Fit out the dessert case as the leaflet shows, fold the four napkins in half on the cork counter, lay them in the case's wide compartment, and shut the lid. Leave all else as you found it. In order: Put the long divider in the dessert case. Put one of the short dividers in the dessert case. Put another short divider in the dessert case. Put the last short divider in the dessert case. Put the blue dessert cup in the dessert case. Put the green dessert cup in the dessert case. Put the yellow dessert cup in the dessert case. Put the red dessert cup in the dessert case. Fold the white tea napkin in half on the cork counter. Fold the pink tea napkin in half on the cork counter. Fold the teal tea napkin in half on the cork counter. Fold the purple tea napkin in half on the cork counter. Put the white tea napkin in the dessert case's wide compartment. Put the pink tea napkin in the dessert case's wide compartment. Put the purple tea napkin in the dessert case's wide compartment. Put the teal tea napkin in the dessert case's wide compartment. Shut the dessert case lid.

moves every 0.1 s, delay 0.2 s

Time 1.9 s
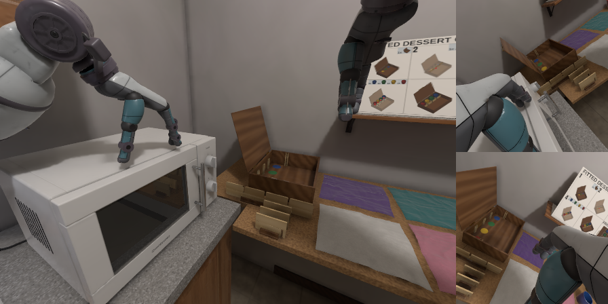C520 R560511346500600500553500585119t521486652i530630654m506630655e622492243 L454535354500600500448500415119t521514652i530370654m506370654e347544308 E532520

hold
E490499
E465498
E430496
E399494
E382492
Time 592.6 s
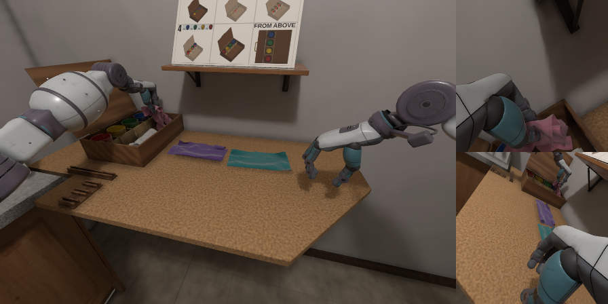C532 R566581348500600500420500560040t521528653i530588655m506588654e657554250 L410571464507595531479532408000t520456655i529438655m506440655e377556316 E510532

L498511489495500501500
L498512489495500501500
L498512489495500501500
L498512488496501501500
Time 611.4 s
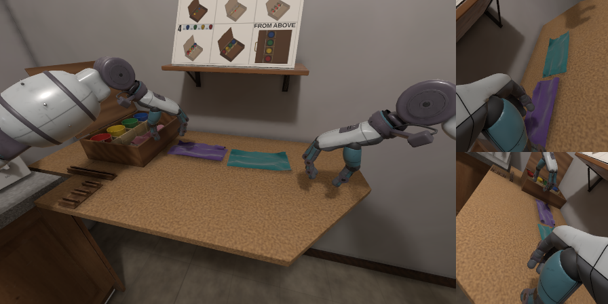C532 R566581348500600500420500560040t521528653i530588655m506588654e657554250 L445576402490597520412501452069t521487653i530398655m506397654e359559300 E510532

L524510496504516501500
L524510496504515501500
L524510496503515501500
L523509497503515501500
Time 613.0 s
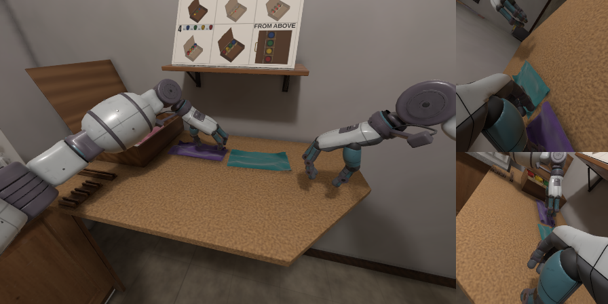C532 R566581348500600500420500560040t521528653i530588655m506588654e657554250 L480593413510592537403500524069t521487653i530398655m506397654e385570318 E510532

L505510509493501502500
L503508506491500503500
L503506505490500503500
L502503504490500503500
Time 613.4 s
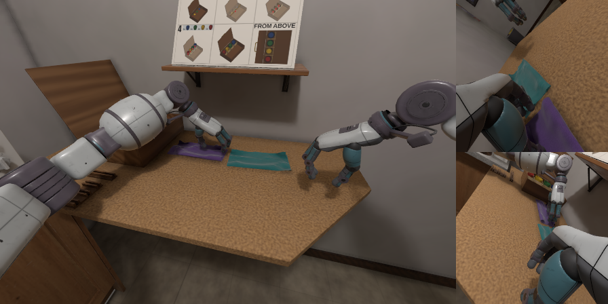C532 R566581348500600500420500560040t521528653i530588655m506588654e657554250 L483598418509595530404500528069t521487653i530398655m506397654e394570323 E510532

L501503503489500504500
L501502502489499504500
L501501502489499504500
L501502501491500503500
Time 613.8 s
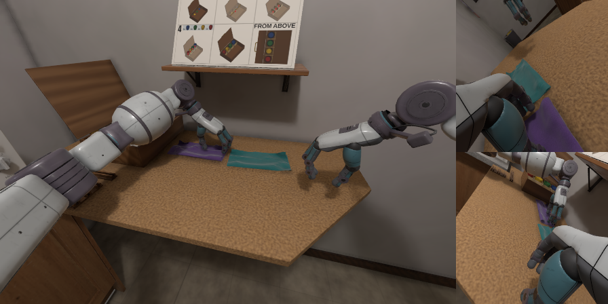C532 R566581348500600500420500560040t521528653i530588655m506588654e657554250 L484599418505599515404500528069t521487653i530398655m506397654e403567327 E510532

L500501501494500502500
L500501500497500501500
L500500500
Le499496501
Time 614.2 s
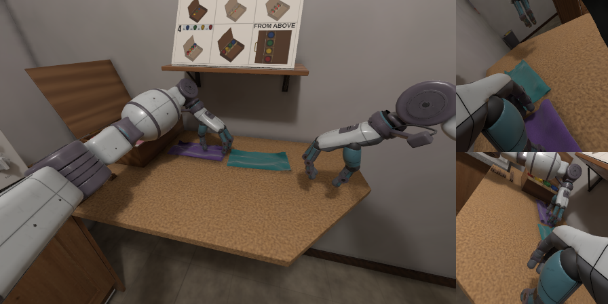C532 R566581348500600500420500560040t521528653i530588655m506588654e657554250 L484600418501600503404500527069t521487653i530398655m506397654e411564330 E510532

hold
hold
L500502500500500501500
L500505500499500501500
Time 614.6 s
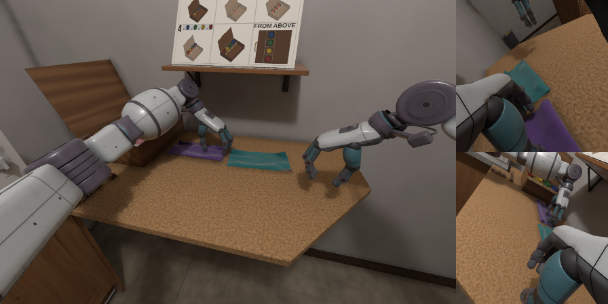C532 R566581348500600500420500560040t521528653i530588655m506588654e657554250 L484600418501600503404500528069t521487653i530398655m506397654e411563331 E510532

L500506500
L500505500
L500503500
hold
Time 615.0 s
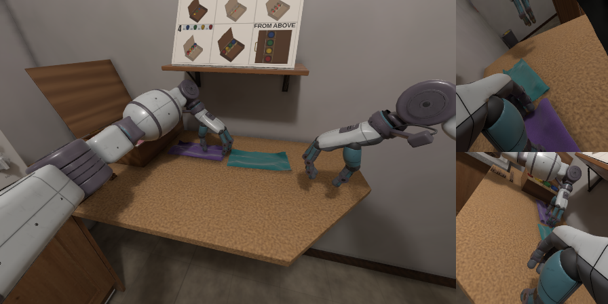C532 R566581348500600500420500560040t521528653i530588655m506588654e657554250 L484601418500600502404500528069t521487653i530398655m506397654e412563331 E510532

hold
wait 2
L500502500
L500503500
L500504500
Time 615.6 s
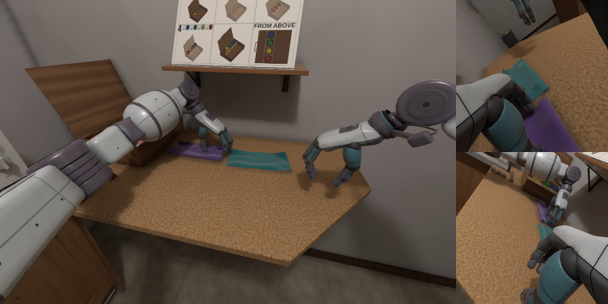C532 R566581348500600500420500560040t521528653i530588655m506588654e657554250 L484602418500600502404500528069t521487653i530398655m506397654e412564331 E510532

L500504500
L500504500
L500504500
hold
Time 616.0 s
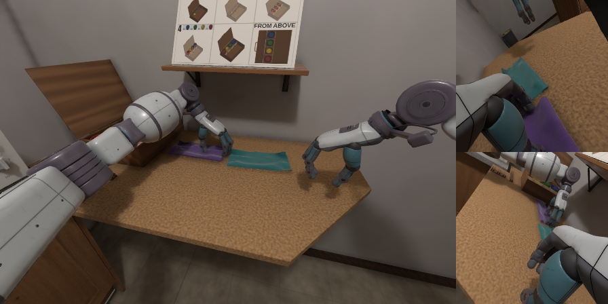C532 R566581348500600500420500560040t521528653i530588655m506588654e657554250 L484603418500600502404500528069t521487653i530398655m506397654e412564331 E510532

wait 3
Li501499500
hold
hold
Lt501500499
L500504500
L499504500500501501500t500497500i500503500m500503500
L498504501t500494500i500505500m500505500
L497504501
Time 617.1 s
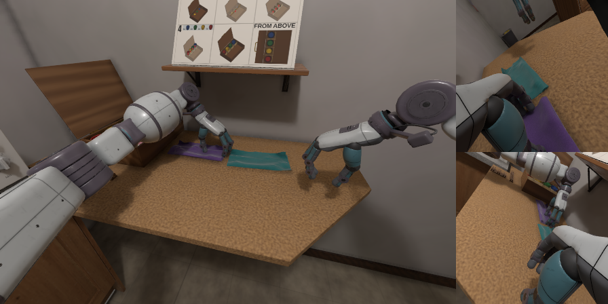C532 R566581348500600500420500560040t521528653i530588655m506588654e657554250 L484603418500600502404500528069t521487653i530398654m506397654e412565331 E510532

L496504501t500495500m500505500
L495504502t500496500m500505500
L494504502m500505500
L494505502t500497500m500505500
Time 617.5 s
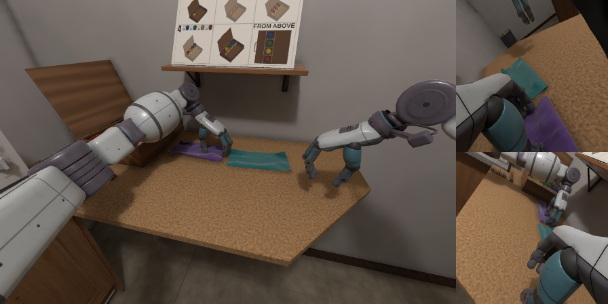C532 R566581348500600500420500560040t521528653i530588655m506588654e657554250 L483603418500600502404499528063t521482653i530398654m506401654e412564331 E510532

L495504502t500497500m500505500
L495504502t500497500m500505500
L494504502m500505500
L494504502501500502500t500498500m500505500
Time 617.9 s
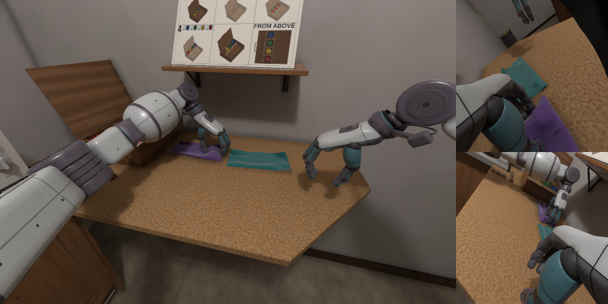C532 R566581348500600500420500560040t521528653i530588655m506588654e657554250 L482603419500600502404500528055t521478653i530397655m506407654e412564331 E510532

L494504502t500498501m500505500
L495505501i500501500m500505500
L495505502t500497500m500505500
L495504502t500496500i500501500m500505500
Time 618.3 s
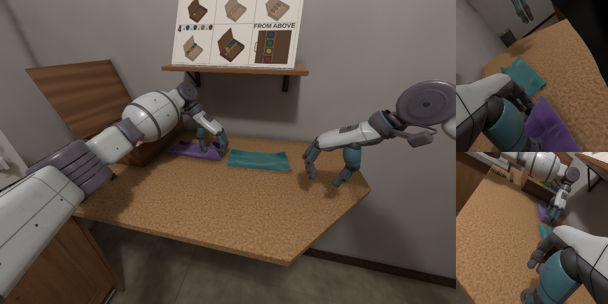C532 R566581348500600500420500560040t521528653i530588655m506588654e657554250 L481603419500600503404499528049t522475653i530396655m506414654e411564331 E510532

L495504502t500497500i500501500m500505500
L495504502t500497500i500501500m500505500
L495504502t500498500i500501500m500505500
L495504502t500498500m500505500
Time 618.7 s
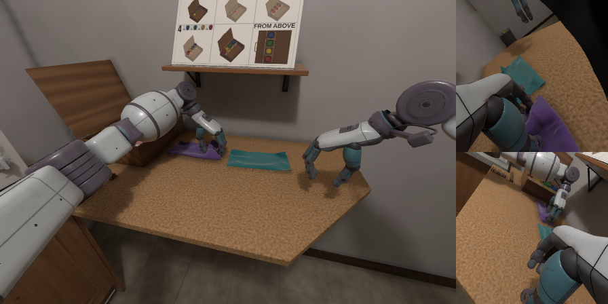C532 R566581348500600500420500560040t521528653i530588655m506588654e657554250 L479603420499600503404499528043t522469653i530392654m506420654e411564331 E510532

L495504502t500498500i500502500m500505500
L494504502500500502500m500505500
L494504502t500499501i500502501m500505500
Lm500506500
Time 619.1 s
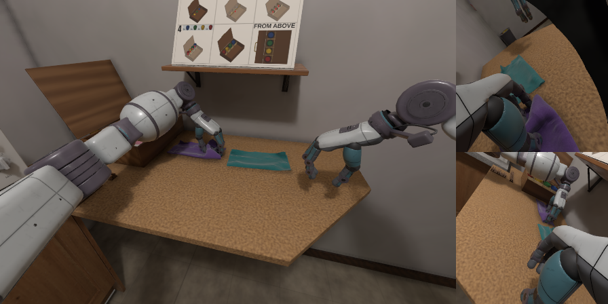C532 R566581348500600500420500560040t521528653i530588655m506588654e657554250 L478603420499600503404498528037t522465653i530389654m506427655e411564331 E510532

Lt500498500m500506499
L497504501t500497500i500501500m500506499
Lt500497500i500501500m500506500
Lt500497500i500501500m500505500
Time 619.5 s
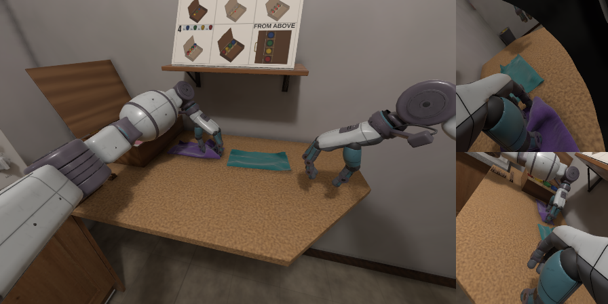C532 R566581348500600500420500560040t521528653i530588655m506588654e657554250 L477603420498600503404498528034t522464653i530387655m506432655e411563331 E510532

Lt500497500m500504500
Lt500497500
Lt500496500
Lt500496500
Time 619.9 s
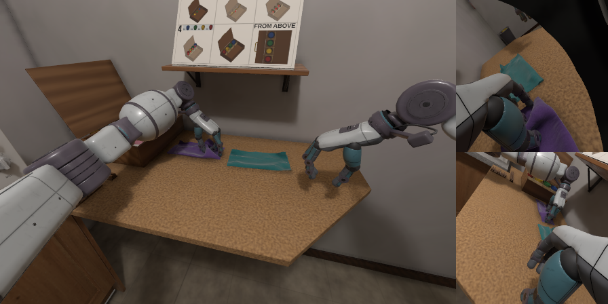C532 R566581348500600500420500560040t521528653i530588655m506588654e657554250 L477603420498600503404497528029t521461653i530385654m506438655e411563331 E510532

Lt500495500
Lt500494499
Lt500493499
Lt500493499
L501504500
L501503500t500492499
hold
Lt500494499
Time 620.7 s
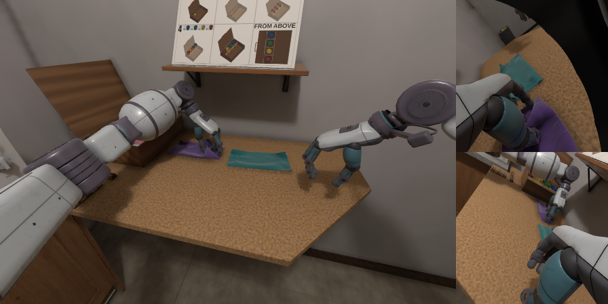C532 R566581348500600500420500560040t521528653i530588655m506588654e658554250 L477603420497600503404496528025t521458654i530385654m506439655e411563331 E510532

Lt500494499
hold
L501502500t500493499
hold
Lt500491499
Lt501491497i500505500m500503498
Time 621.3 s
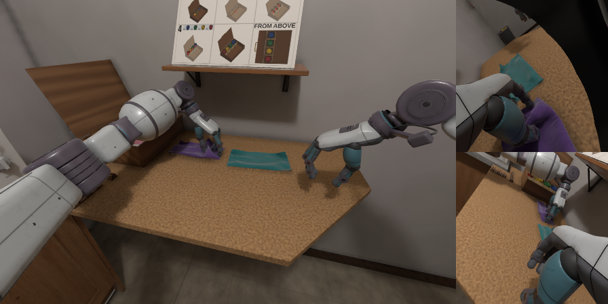C532 R566581348500600500420500560040t521528653i530588655m506588654e657554250 L477603420497600503404496528020t521453654i530386654m506439655e411563331 E510532

Lt501486495i500508501m501504498
Lt502482493i500511501m501506497
hold
hold
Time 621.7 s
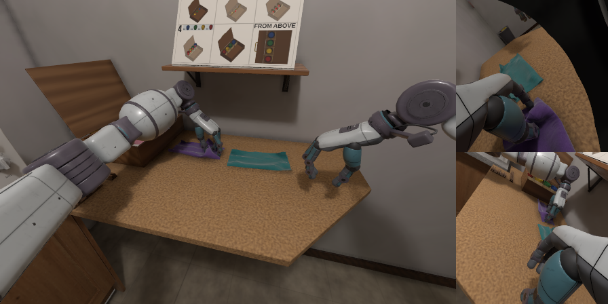C532 R566581348500600500420500560040t521528653i530588655m506588654e657554250 L477603420497600503404497528014t522448653i530390654m505438655e411563331 E510532

Li500506500
hold
L498503501
Lt497497499
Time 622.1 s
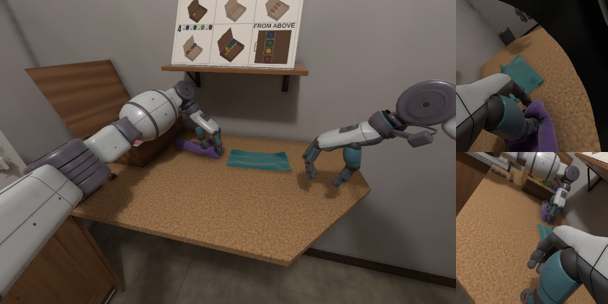C532 R566581348500600500420500560040t521528653i530588655m506588654e657554250 L477603420498600503404497528002t525438650i530393655m506439655e411563331 E510532

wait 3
Lt497497499
Lt497498499
Lt496510502m500493500
L498502501t496532505i500505500m500479502
Lt496548504i500504500m500456503
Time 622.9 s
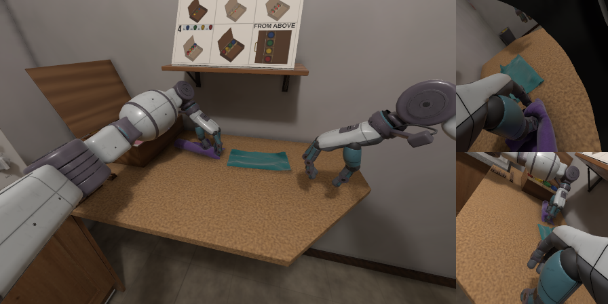C532 R566581348500600500420500560040t521528653i530588655m506588654e657554250 L477603420498600502404498528000t526437650i530393655m506440654e411563331 E510532

Lt497541502m500465501
L499502501500500500500t499524499i500505499m500476499
Lm500485498
Lm500489498
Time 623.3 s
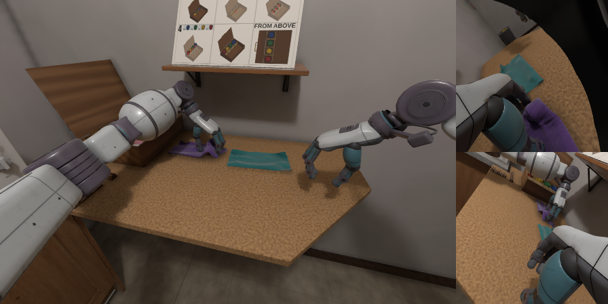C532 R566581348500600500420500560040t521528653i530588655m506588654e658554250 L477603420498600503404497528061t521481654i530396655m506405655e411563331 E510532

L500501500t500501500m500492498
L501501500i500502500
L502501500m500498500
L503501499m500504502
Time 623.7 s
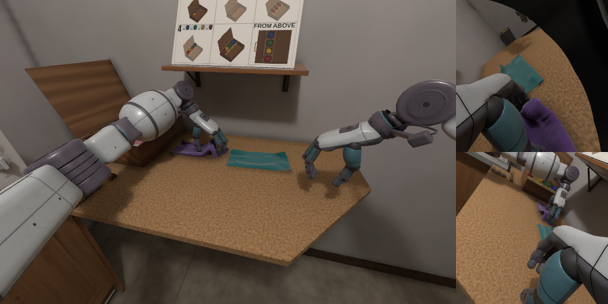C532 R566581348500600500420500560040t521528653i530588655m506588654e657554250 L477603420498600502404498528072t521487653i530398654m506392653e411563331 E510532

L503501499m500505502
L503501499500500499500i500499501m500505501
L503501499m500504500
L503502499i500498500
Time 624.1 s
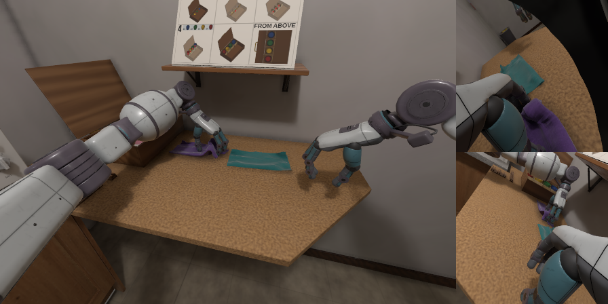C532 R566581348500600500420500560040t521528653i530588655m506588654e657554250 L478603420498600502404498528069t521487653i530400654m506395654e411564331 E510532

L504502499i500497500m500501500
L504502499i501495500
L505501499
L505501499i501494500
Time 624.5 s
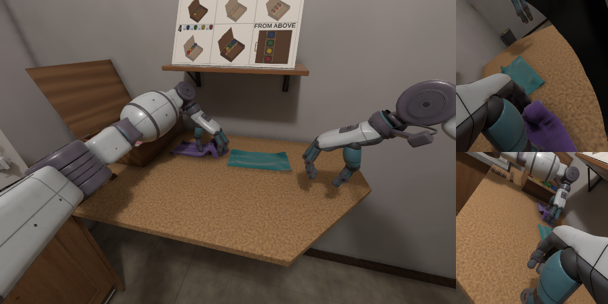C532 R566581348500600500420500560040t521528653i530588655m506588654e658554250 L479603420499600502404499528067t521487653i530401654m506398654e411564331 E510532

L505501499i500494500
L504501499
L504501499
L504501499m500499500
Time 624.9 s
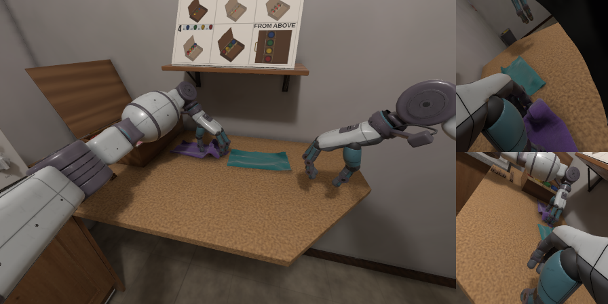C532 R566581348500600500420500560040t521528653i530588655m506588654e657554250 L481603419499600502404499528069t521487653i530397654m506398654e411564331 E510532

L504501499
L503501499i499499501
L503501499
L503502499500500499500
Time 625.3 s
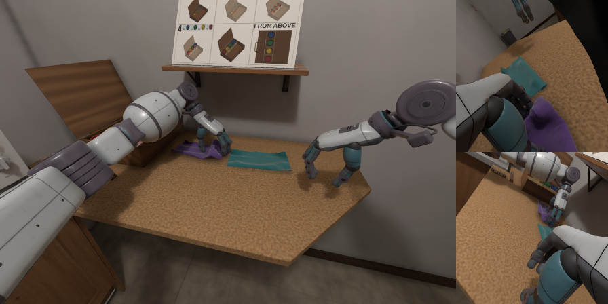C532 R566581348500600500420500560040t521528653i530588655m506588654e657554250 L482603419499600502404499528070t521487653i530396654m506398654e412565331 E510532

L504502500i500498500
hold
hold
Li500497499
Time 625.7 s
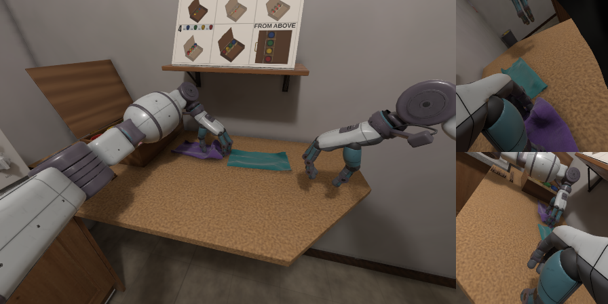C532 R566581348500600500420500560040t521528653i530588655m506588654e658554250 L483603418501600502404500528069t521487653i530398655m506397654e412565331 E510532

hold
hold
Lt500499500i500501500
L500498500i500502500
